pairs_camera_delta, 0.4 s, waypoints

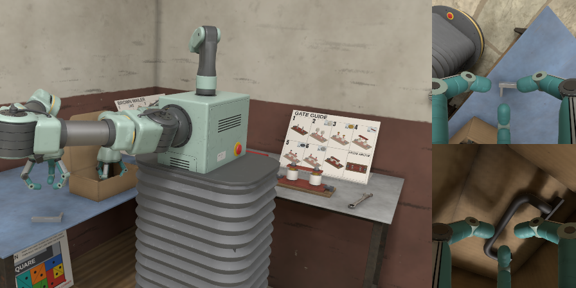R -418 150 1578, -6 97 26, 86 18 -49, 29, tips 0 -22 133, 20 12 132, -20 11 132. L -485 125 1156, -5 97 25, -76 13 -64, 38, tips 0 27 133, 23 -13 133, -23 -14 133. Base. Camera 590, 6 -97 -25

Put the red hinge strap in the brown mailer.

R: position x=+5 y=-77 z=-20 rotation rx=+0.1 ry=-0.1 rz=-0.1 grip=+1 thumb thumb_x=+0 thumb_y=+0 thumb_z=-1 index index_x=-1 index_y=-1 index_z=+0 middle middle_x=-1 middle_y=+0 middle_z=+0 | L: position x=+0 y=+0 z=+0 rotation rx=+0.1 ry=+0.1 rz=-0.1 grip=+1 thumb thumb_x=+0 thumb_y=-1 thumb_z=+0 index index_x=+0 index_y=+0 index_z=+0 middle middle_x=+0 middle_y=+0 middle_z=+0 | base forward=+0 left=+0 turn_left=+0.0
